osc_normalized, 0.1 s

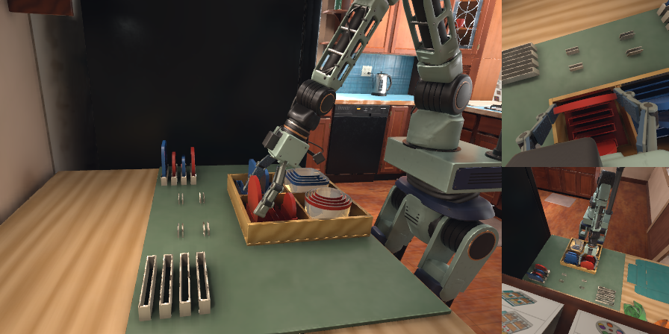R 559 82 81, 47 0 -88, 1 -100 0, 121. Base. Camera 718 786 408, -20 -93 -32, -98 19 4

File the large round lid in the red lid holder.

[0.001, 0.000, -0.005, 0.000, 0.000, 0.000, -0.73, 0.000, 0.000, 0.000]
